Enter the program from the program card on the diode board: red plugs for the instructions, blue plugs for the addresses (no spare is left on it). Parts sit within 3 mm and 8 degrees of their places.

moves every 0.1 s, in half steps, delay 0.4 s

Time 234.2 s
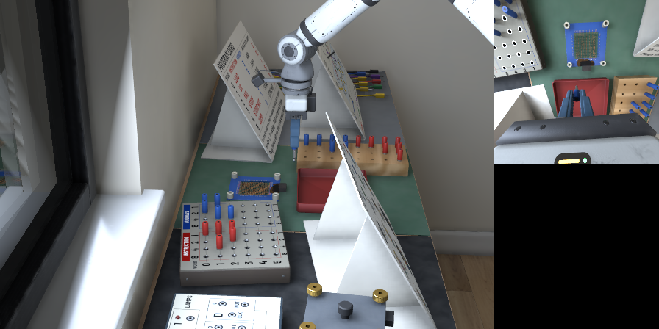C525 R526685664500600500502500600012e589569626

R421502418
R428504425500496500500
R439510436
R459514457
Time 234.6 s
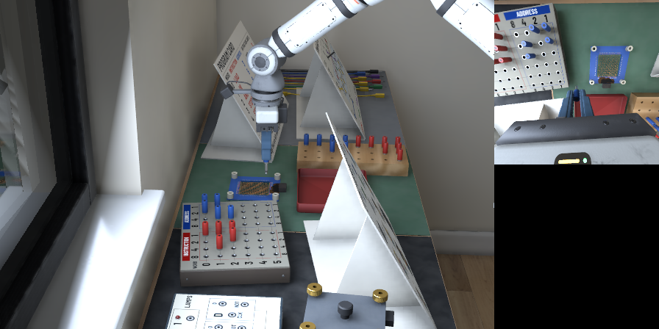C525 R509685647500600500499500600012e580574618

R475518475498498502500
hold
R498504498
hold
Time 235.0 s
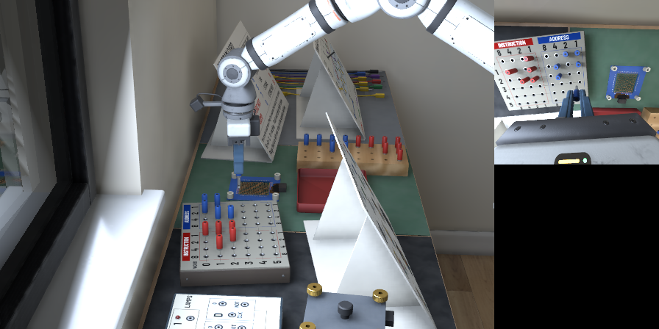C525 R495686633501600500497500600012e573582611

hold
R500524500
R500548500
R500554500
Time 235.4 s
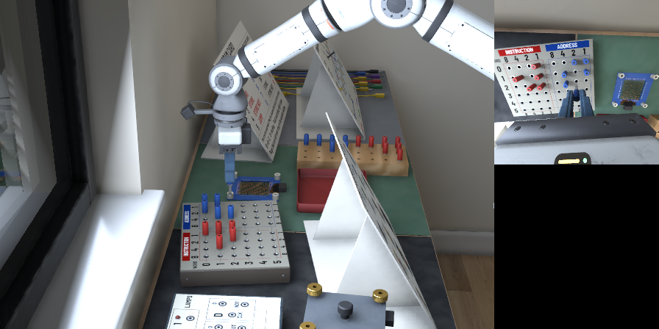C525 R493688631500600499496501600012e572583611

R500542500
R502538500
R502542500
R500540500
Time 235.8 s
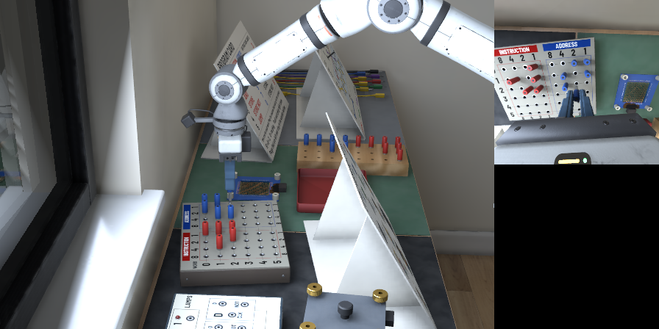C525 R493696631500600499496501600012e570587611

R500528500
R500516500
hold
hold
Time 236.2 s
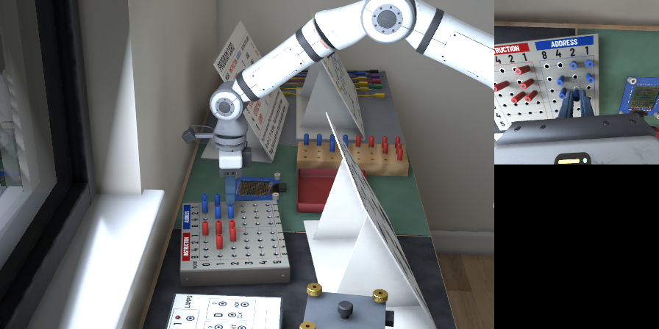C525 R493703631500600499496501600012e568591612

R500500500
hold
hold
hold
R500500500500500500510
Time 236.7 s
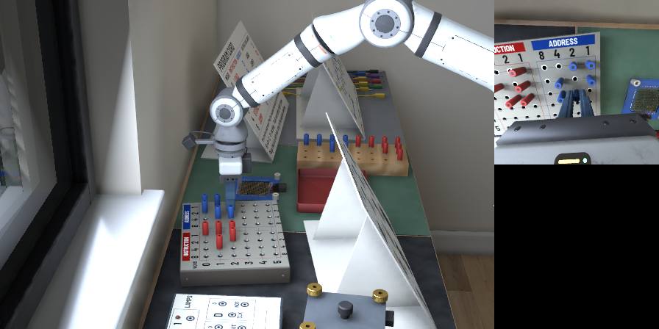C525 R493705631500600500496500600012e568593612

R500500500500500500506
hold
hold
R500494500
R500478500
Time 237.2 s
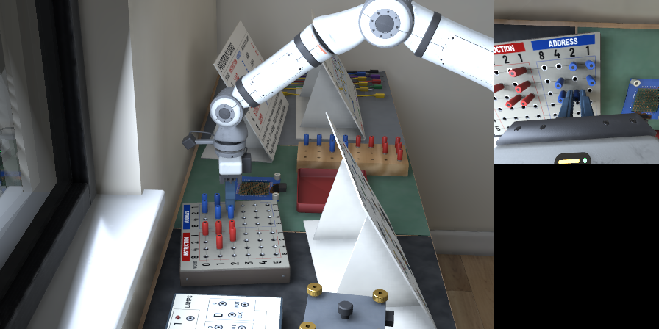C525 R493705631500600500496500600018e568593612

R502464500
R502454500
R509456507
R529462528500498500500
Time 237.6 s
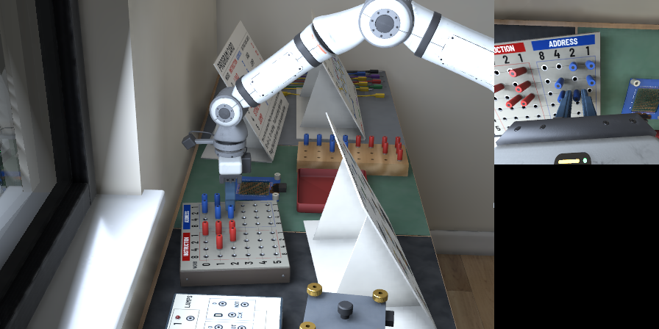C525 R493705631500600500496500600018e568593612

R555472549500496500500
R575484565500494500500
R586492573
R592498575
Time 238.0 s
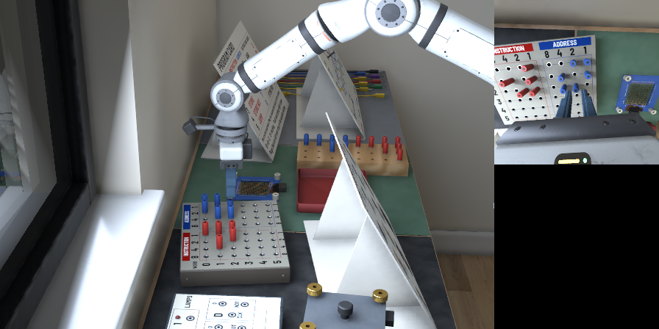C525 R494696632500600500496500600018e570588612

R594498573
R595500569502504498500
R597500568502506498500
R599500564500506498500
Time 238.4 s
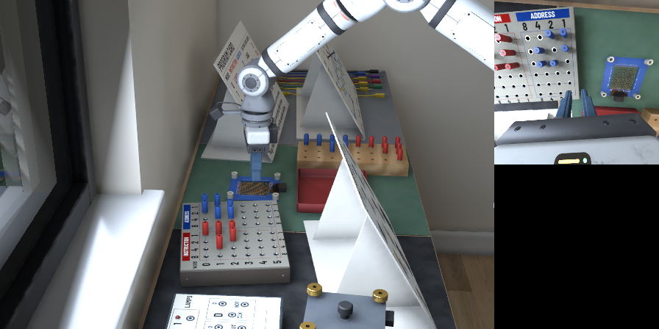C525 R510693645500600499493501600018e578578618

R601500564500506500500
R601502562500508500500
R602502560
R602500560500506498500
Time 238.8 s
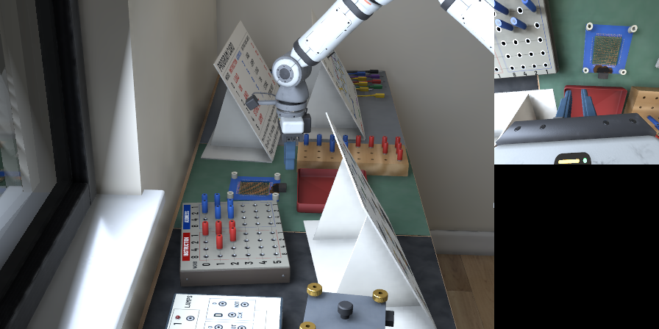C525 R529693659500600500495500600018e587570625

R602500560500506498500
R602500560502508498500
R602502560502506500500
R602502560500506500500
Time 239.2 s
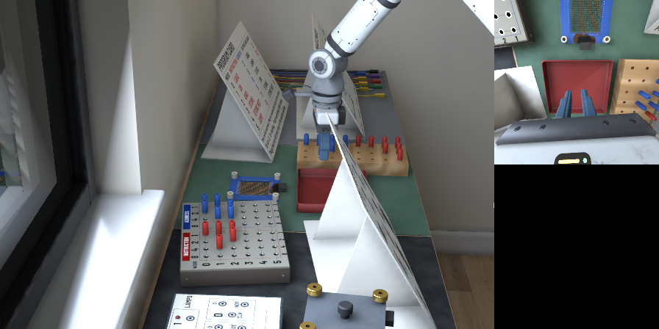C525 R550693671499600500499500600018e598565633

R602502560500506498500
R602504560500508498500
R596506558
R587514550500506500500
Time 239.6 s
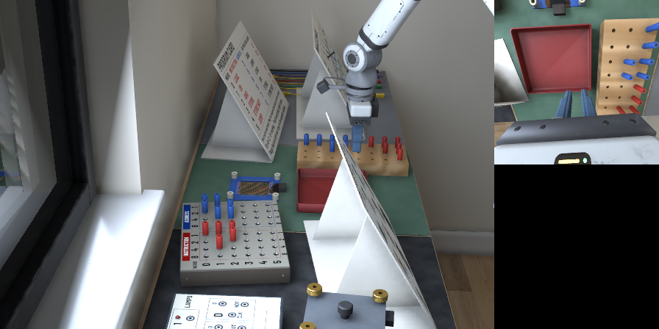C525 R573693685499600500505500600018e611561642

R568522540
R543526525500504498500
R522520515
R509510505
